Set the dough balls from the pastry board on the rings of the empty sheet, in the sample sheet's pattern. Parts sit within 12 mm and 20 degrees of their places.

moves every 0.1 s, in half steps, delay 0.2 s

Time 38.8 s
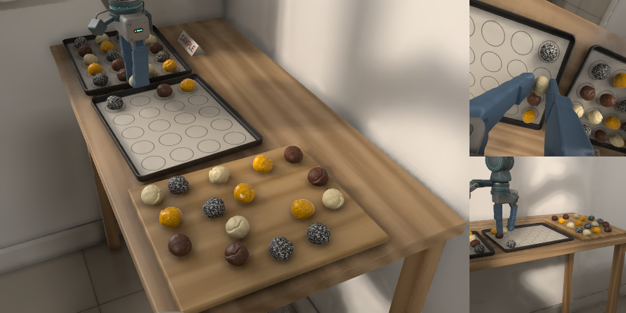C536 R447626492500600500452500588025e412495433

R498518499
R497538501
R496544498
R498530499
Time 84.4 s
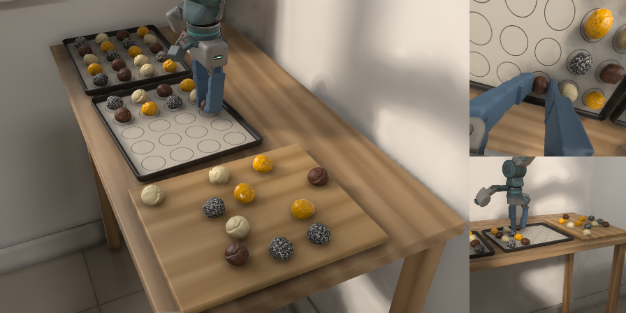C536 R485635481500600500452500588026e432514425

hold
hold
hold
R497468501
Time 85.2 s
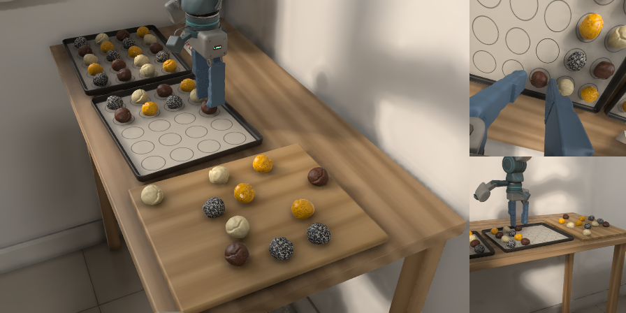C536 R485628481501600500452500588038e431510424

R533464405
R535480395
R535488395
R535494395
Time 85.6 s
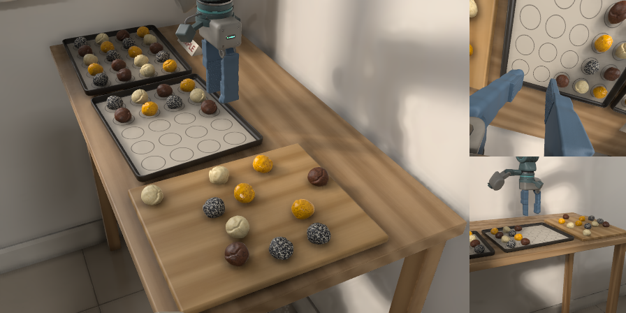C536 R493618463500600500452500588043e436496414

R537498396
R537504396
R536506398
R530514413
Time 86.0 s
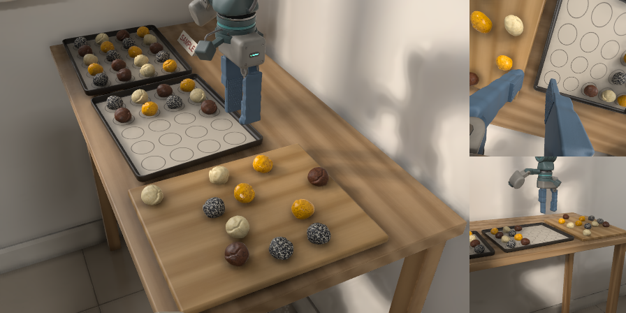C536 R501618446500600500452500588043e441492406

R522518431
R511520459
R505512483
R499504497
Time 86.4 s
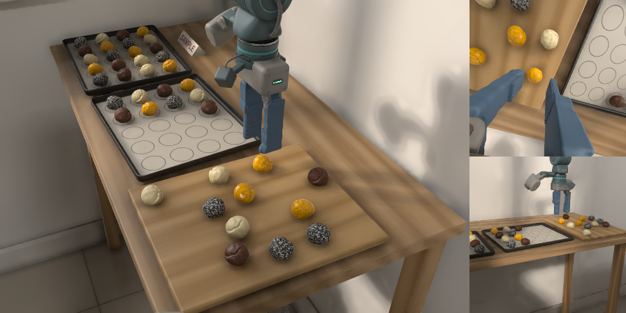C536 R508622430500600500452500588043e446493397

hold
hold
R498498499
hold
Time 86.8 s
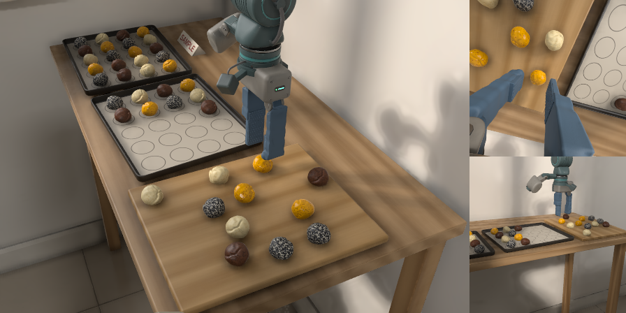C536 R509623429500600499452500588043e447494396

hold
hold
R498498499
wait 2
R500520500
R501540498
R501546498
R502530496
R500516496
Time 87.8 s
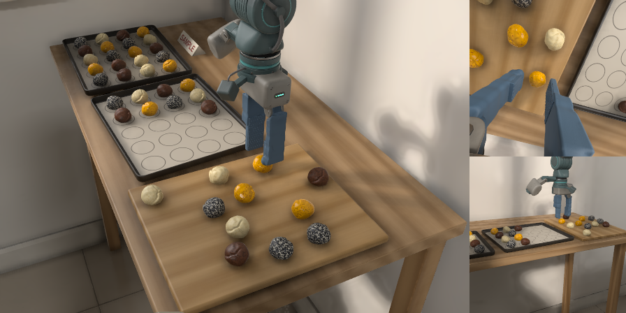C536 R509627429500600499452500588043e448497397

R500508496501500498480
R500502496
hold
hold
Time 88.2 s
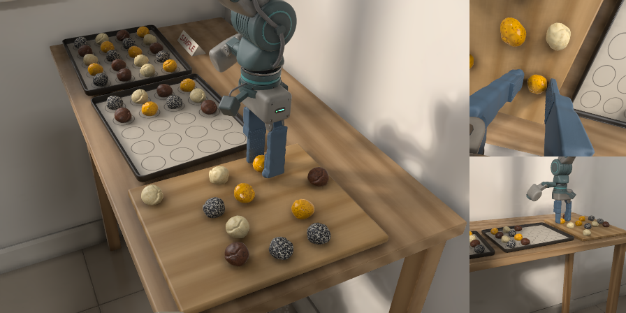C536 R509632429500600500452500588040e450501397

hold
hold
hold
hold
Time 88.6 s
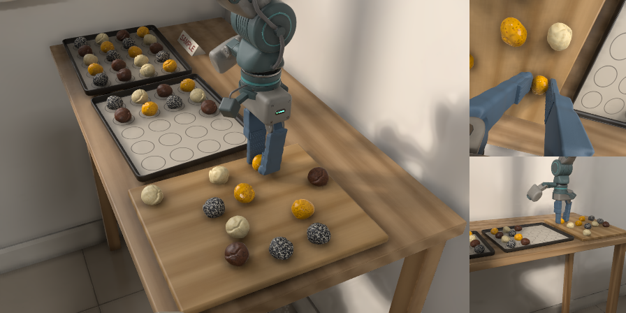C536 R510633428500600500452500588028e450501397

hold
hold
R499470497
R497442503
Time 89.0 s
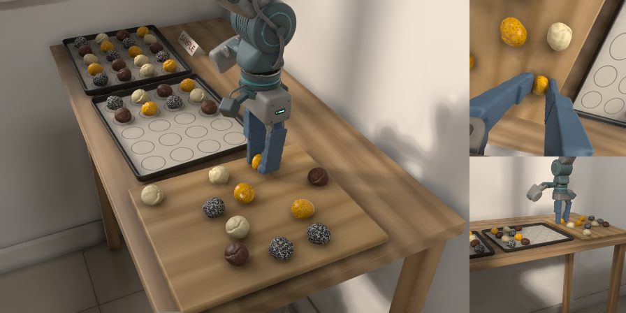C536 R510633428500600500452500588027e450501397

R482428525
R463438549
R448456573
R440474587
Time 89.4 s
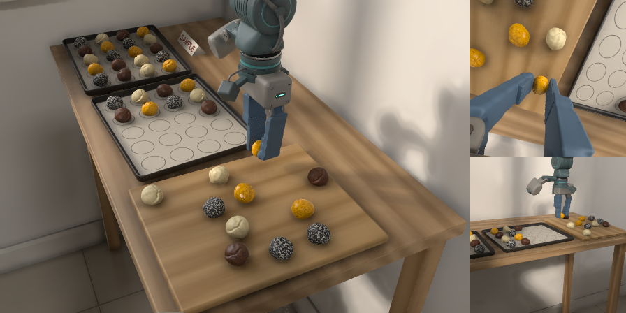C536 R508624430501600500452500588026e447494397

R434490591
R435494594
R436496592
R436500592
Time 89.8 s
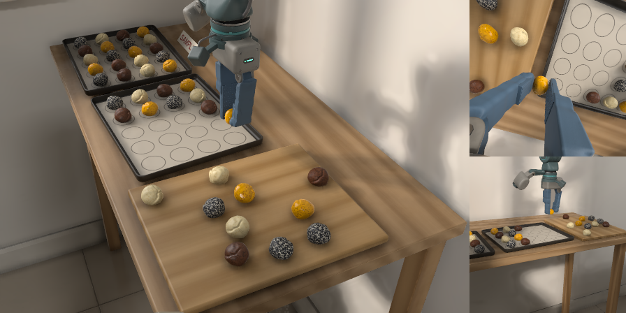C536 R496618445501600499452501588026e439489405

R435508589
R438516586
R449524572
R462532551
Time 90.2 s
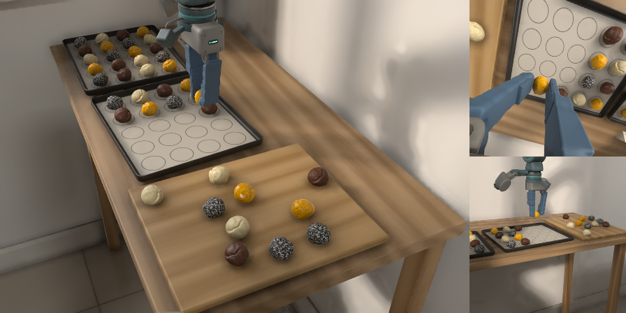C536 R482619463500600499452501588026e431489416

R480528526
R492518509
hold
hold
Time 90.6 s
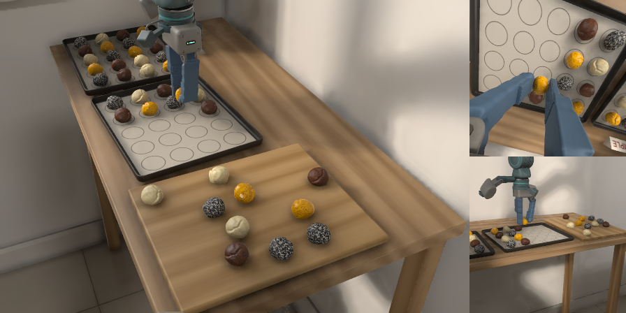C536 R473625474500600499452501588026e427495423

hold
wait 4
R500496496
hold
hold
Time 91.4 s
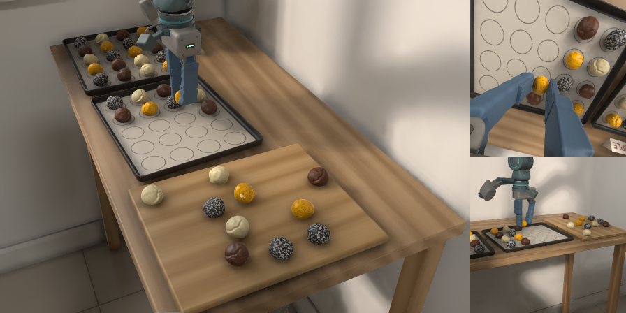C536 R472626475500600500452500588026e427496423

hold
R497518497
R497538497
R497544497
